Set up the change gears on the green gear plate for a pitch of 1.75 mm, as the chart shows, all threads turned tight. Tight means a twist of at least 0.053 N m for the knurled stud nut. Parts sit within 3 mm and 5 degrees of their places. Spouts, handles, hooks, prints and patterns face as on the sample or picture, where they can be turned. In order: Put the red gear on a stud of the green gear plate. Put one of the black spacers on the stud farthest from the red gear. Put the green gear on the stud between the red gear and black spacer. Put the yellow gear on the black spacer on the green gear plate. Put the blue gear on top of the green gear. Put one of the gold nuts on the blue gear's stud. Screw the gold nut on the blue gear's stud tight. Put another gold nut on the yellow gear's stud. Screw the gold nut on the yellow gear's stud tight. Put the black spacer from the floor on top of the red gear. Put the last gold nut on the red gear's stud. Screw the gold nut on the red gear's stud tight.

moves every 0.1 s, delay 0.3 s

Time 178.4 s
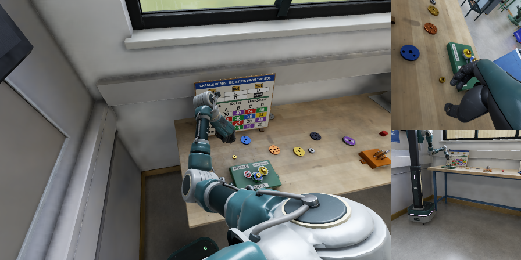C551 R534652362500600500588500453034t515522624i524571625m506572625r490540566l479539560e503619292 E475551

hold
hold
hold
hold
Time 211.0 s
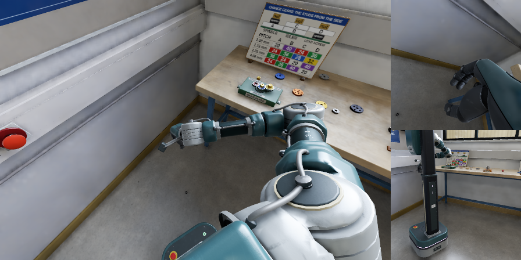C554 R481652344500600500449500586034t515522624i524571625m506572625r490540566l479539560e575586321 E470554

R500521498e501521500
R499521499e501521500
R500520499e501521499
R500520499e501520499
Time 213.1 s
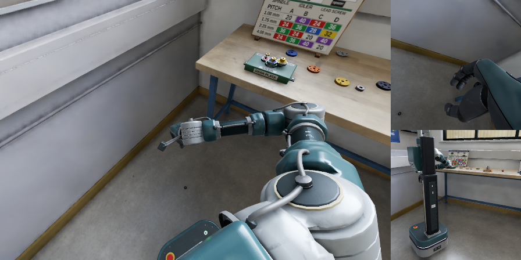C554 R481650344500600500449500586034t515522624i524571625m506572625r490540566l479539560e575585322 E470554

R500516499e501516500
R500519499e501520500
R500523499e501522499
R499526499e500523499
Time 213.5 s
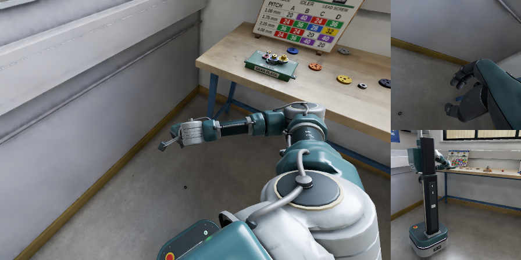C554 R481650344500600500449500586034t515522624i524571625m506572625r490540566l479539560e575584322 E470554

R499524499e500522499
R500521499e501520500
R500519499e501520500
R500520499e501521500
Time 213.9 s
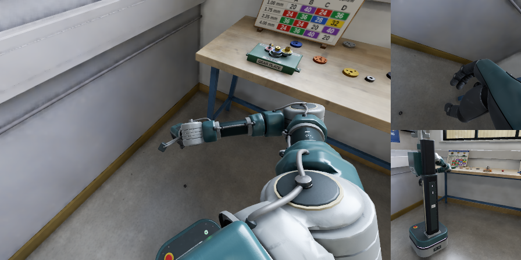C554 R481652344500600500449500586034t515522624i524571625m506572625r490540566l479539560e575584321 E470554

R499523499e501523499
R499522499e501521499
R500518499e501518500
R500518499e501519500
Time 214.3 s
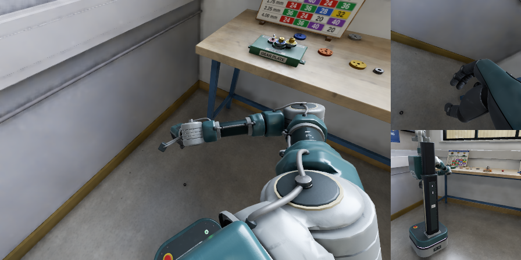C554 R481651344500600500449500586034t515522624i524571625m506572625r490540566l479539560e575584322 E470554

R500520499e501520500
R499520499e501520500
R500520499e501520500
R500520499e501521500
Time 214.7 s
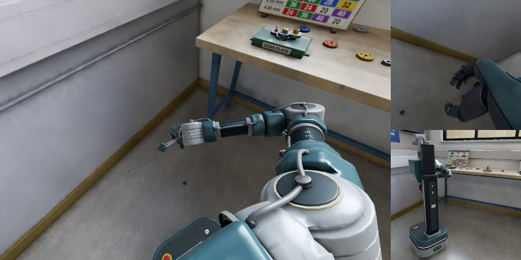C554 R481652344500600500449500586034t515522624i524571625m506572625r490540566l479539560e575585321 E470554

R500521499e501522500
R499522499e501522500
R500522499e501522499
R500521500e501521499
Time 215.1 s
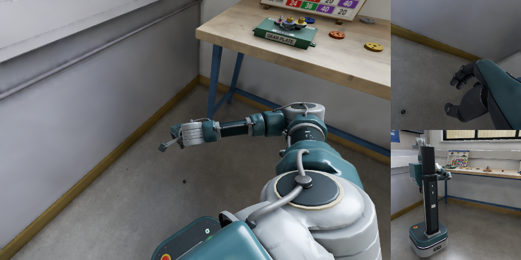C554 R481651344500600500449500586034t515522624i524571625m506572625r490540566l479539560e575584322 E470554

R500520500e501520500
R499521499e500521500
R499520499e501521500
R500520499e501521500
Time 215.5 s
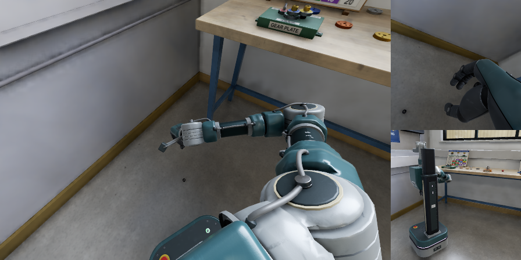C554 R481652344500600500449500586034t515522624i524571625m506572625r490540566l479539560e575585321 E470554

R500521499e501521500
R500521499e501521500
R500522499e501522500
R500520499e501522500
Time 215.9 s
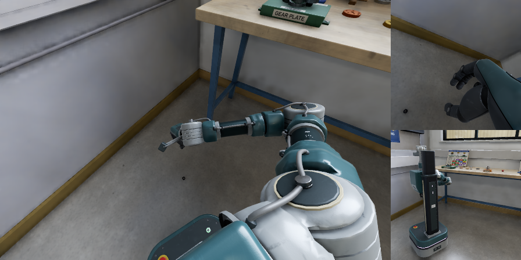C554 R481651344500600500449500586034t515522624i524571625m506572625r490540566l479539560e575584322 E470554

R500517500e501520500
R500512500500500500500e501516500
R500508499e501510500
R500504499
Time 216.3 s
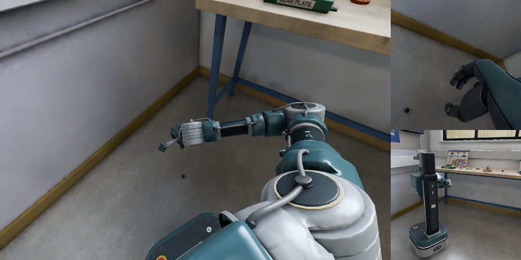C554 R481651344500600500449500586034t515522624i524571625m506572625r490540566l479539560e575584322 E470554

hold
hold
hold
hold
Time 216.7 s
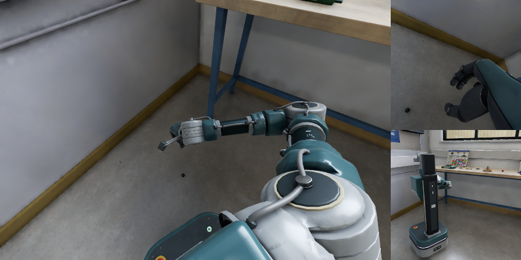C554 R481650344500600500449500586034t515522624i524571625m506572625r490540566l479539560e576585322 E470554

hold
R499503500e500503500
R499507500e500508500
R500512499e501512500
R500515499e501515500
R500519499e501518500
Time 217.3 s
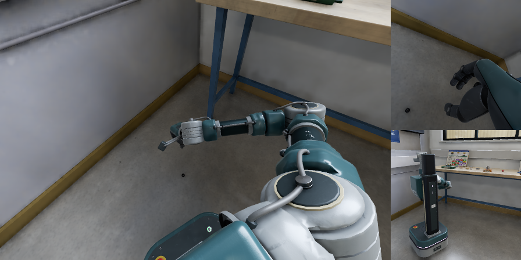C554 R481650344500600500449500586034t515522624i524571625m506572625r490540566l479539560e575585322 E470554

R500522500e500522499
R500526500e500524499
R500525499e500523499
R500522499e500521500
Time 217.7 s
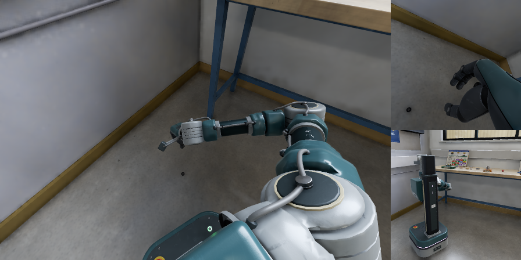C554 R481651344500600500449500586034t515522624i524571625m506572625r490540566l479539560e575584322 E470554

R499519499e500521500
R499520499e500521500
R500521499e500521500
R500522500e501522500
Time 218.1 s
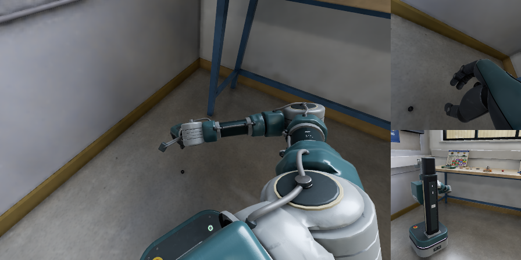C554 R481652344500600500449500586034t515522624i524571625m506572625r490540566l479539560e575584322 E470554

R500522500e501523499
R500520500e501521499
R500519499e500519500
R500519499e500519500
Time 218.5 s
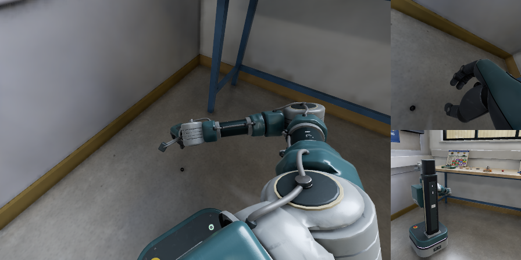C554 R481652344500600500449500586034t515522624i524571625m506572625r490540566l479539560e575584322 E470554

R500519500e500520500
R500521500e500521500
R500520500e500521500
R500521499e500521500
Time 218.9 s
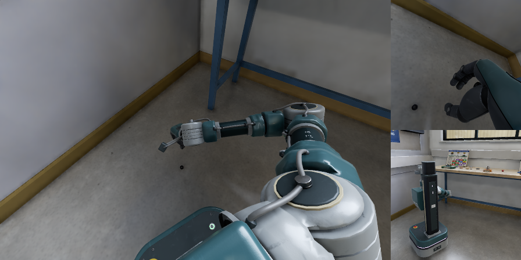C554 R481652344500600500449500586034t515522624i524571625m506572625r490540566l479539560e575585322 E470554

R500520499e500521500
R500520500e500521500
R500520500e500521500
R500522500e500522499
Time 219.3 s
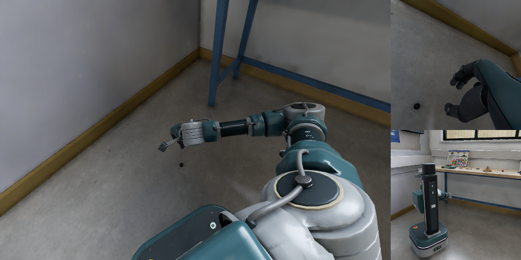C554 R481652344500600500449500586034t515522624i524571625m506572625r490540566l479539560e575584322 E470554

R500520500e500521500
R499521499e500522500
R500521499e500522500
R500521500e500522500
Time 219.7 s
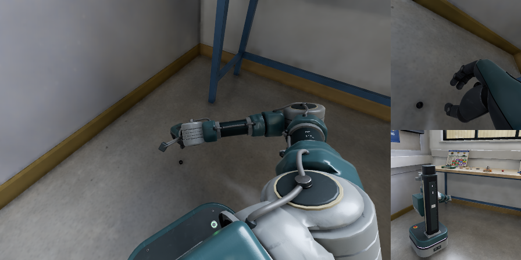C554 R481652344500600500449500586034t515522624i524571625m506572625r490540566l479539560e575585322 E470554

R500521500e500522500
R500521500e500522500
R500518499e501521500
R500513500e501517501
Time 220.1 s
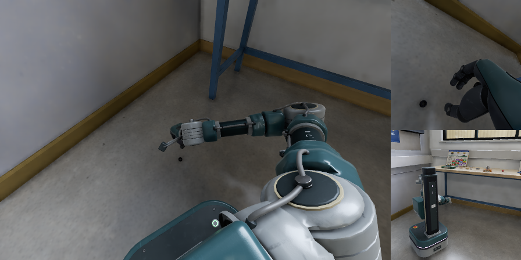C554 R481651344500600500449500586034t515522624i524571625m506572625r490540566l479539560e575584322 E470554

R500509500e501512500
R500505500
hold
hold
